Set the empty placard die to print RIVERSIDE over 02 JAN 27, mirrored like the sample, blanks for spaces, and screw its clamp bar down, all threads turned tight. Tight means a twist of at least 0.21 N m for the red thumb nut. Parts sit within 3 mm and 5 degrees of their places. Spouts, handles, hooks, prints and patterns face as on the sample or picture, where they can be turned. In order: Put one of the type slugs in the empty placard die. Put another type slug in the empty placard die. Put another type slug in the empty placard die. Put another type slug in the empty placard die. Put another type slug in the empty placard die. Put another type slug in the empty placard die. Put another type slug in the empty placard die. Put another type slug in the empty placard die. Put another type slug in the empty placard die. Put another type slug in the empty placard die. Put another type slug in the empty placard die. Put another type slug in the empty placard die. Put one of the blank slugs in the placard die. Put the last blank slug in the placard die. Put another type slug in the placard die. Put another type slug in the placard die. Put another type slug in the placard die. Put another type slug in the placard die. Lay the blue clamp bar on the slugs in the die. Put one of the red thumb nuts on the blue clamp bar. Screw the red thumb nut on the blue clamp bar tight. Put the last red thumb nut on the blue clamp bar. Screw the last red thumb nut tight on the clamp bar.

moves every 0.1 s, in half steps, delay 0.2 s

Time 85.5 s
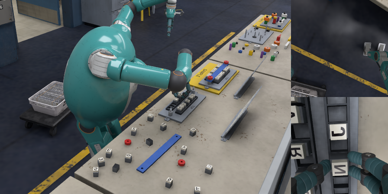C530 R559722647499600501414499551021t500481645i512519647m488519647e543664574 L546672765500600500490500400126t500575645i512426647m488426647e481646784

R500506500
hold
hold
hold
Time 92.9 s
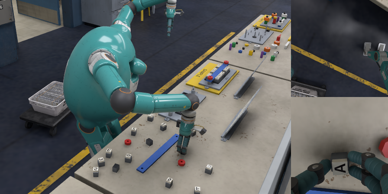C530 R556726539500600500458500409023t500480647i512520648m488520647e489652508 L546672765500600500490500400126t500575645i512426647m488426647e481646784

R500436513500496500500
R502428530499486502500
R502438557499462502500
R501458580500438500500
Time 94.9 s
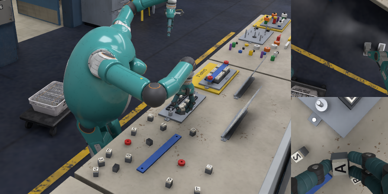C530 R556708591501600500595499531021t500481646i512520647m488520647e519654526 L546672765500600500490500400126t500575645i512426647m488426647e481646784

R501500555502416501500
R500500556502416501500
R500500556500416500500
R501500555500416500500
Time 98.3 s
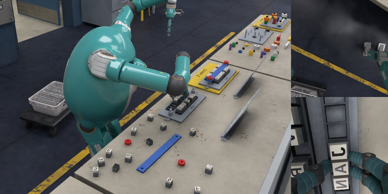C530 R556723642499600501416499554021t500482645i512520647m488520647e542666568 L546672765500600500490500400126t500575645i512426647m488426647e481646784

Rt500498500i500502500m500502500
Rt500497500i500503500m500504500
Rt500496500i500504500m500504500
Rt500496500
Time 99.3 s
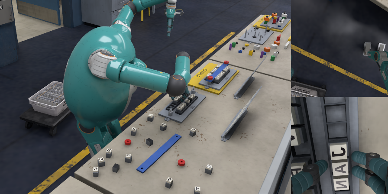C530 R556724642499600501416499554033t500475646i512525647m488525647e542666568 L546672765500600500490500400126t500575645i512426647m488426647e481646784

R502458501
R500450500
R500454500
R498468499
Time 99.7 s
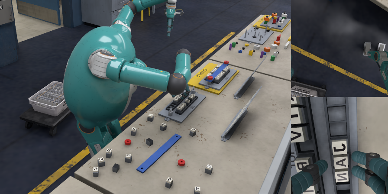C530 R556718642499600501416499554033t500475646i512525647m488525647e542663568 L546672765500600500490500400126t500575645i512426647m488426647e481646784

R500484500
hold
hold
hold
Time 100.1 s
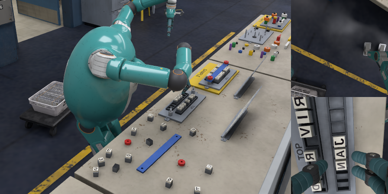C530 R556711642500600501416499554033t500475646i512525647m488525647e543659568 L546672765500600500490500400126t500575645i512426647m488426647e481646784

B500501498
B500505491
R499500502 B500511480
B499517470
B499522461
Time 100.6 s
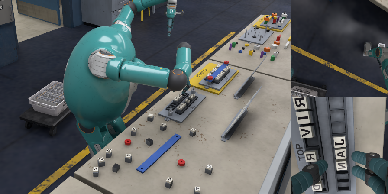C530 R556711642500600501417499555033t500475646i512525647m488525647e542659568 L547671764500600500489500401126t500575645i512426647m488426647e482646785

B500526452
B500529445
B500532440
B500534437
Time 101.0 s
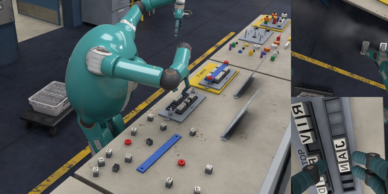C530 R556711640500600501423499564033t500475646i512525647m488525647e534659568 L561672763500600500478500402126t500575645i512426647m488426647e499646790

B500536434
B500537433
B500536434
B501534437
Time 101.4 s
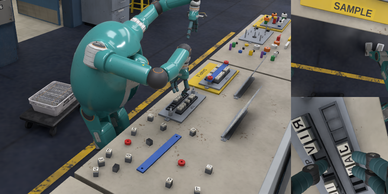C530 R556711637500600501437499577033t500475646i512525647m488525647e520659570 L584672756500600500460500408126t500575645i512426647m488426647e528646795

R500500498 B501531442
B500528448
B499524455
B499520463
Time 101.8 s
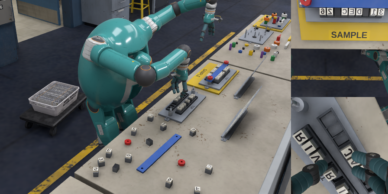C530 R556711634500600501453499588033t500475646i512525647m488525647e508659575 L606672746500600500443500418126t500575645i512426647m488426647e558646794

B500515473
B500509483
B500503493
hold
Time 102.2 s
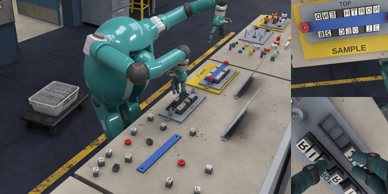C530 R555711632500600501463499593033t500475646i512525647m488525647e501659579 L618672738500600500434500425126t500575645i512426647m488426647e576646791

hold
hold
hold
R487500484t500499500i500501500m500501500
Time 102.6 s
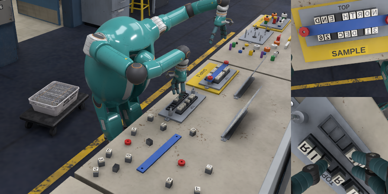C530 R554711631500600501464499593033t500475646i512525647m488525647e500659579 L618671736500600500433500425126t500575645i512426647m488426647e578646790

R472500462500502500500
R452500434500508500500t500499500
R439500414500516500500
R429500402500528500500
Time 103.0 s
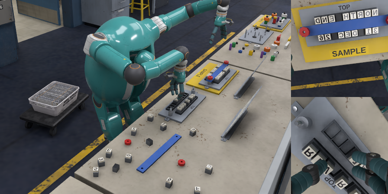C530 R552711627500600501465499594034t500474646i512526647m488525647e496660576 L619672736500600500433500425126t500575645i512426647m488426647e578646790

R426500398500536500500
R424500396500542502500
R424500396498546502500
R424500396498548502500e385478477
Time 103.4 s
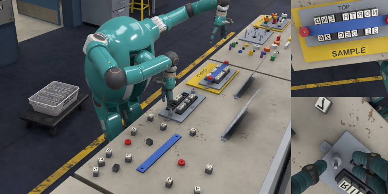C530 R537711607501600501483499599035t500474646i512526647m488526647e475659564 L619672736500600500433500425126t500575645i512426647m488426647e578646790

R424500396500548502500
R424500396500548502500
R424502396498548500500
R424500396498548500500
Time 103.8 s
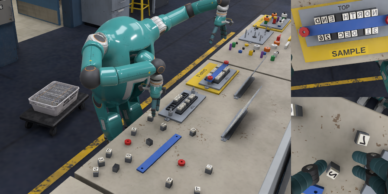C530 R521711584501600501518499598035t500474646i512526647m488526647e450656559 L619672736500600500433500425126t500575645i512426647m488426647e578646790

R426500396498548502500
R426500396498546502500
R426500396498546500500
R424500396500548500500e448474518
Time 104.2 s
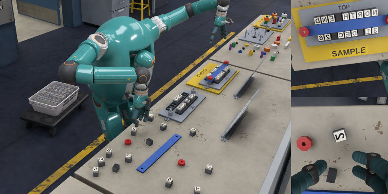C530 R504711562500600501552499585035t500474646i512526647m488526647e429651561 L619672736500600500433500425126t500575645i512426647m488426647e578646790

R424500398500548500500
R424500396498544502500
R426502398498540502500
R429510404498530500500
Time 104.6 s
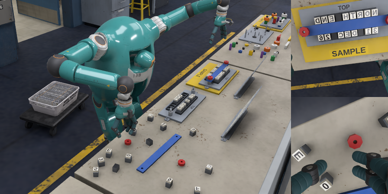C530 R488711539501600501579499561035t500474646i512526647m488526647e417646564 L619672736500600500433500425126t500575645i512426647m488426647e578646790

R436522411498520500500
R455534440500510502500
R477536469500504502500
R492524489
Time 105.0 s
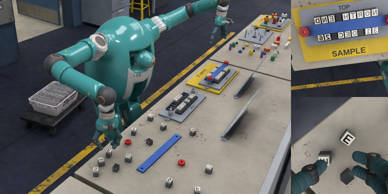C530 R472713518500600500591500541035t500474646i512526647m488526647e415647565 L619672736500600500433500425126t500575645i512426647m488426647e578646790

R500508498498500500500
hold
hold
R498516500
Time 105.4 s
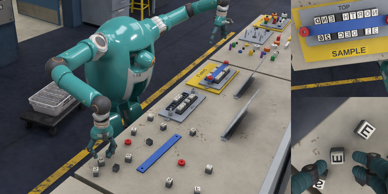C530 R469718513500600501592500539035t500474646i512526647m488526647e416650565 L619672736500600500433500425126t500575645i512426647m488426647e578646790

R496532499500502500500
R496538499
R498534498
R500522500
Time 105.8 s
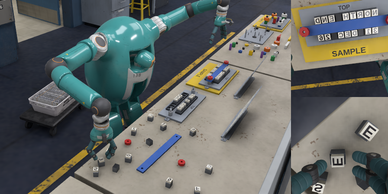C530 R469722513500600500592500539035t500474646i512526647m488526647e416651564 L619672736500600500433500425126t500575645i512426647m488426647e578646790

hold
hold
Rt500505500i500496500m500496500
Ri500495500m500495500
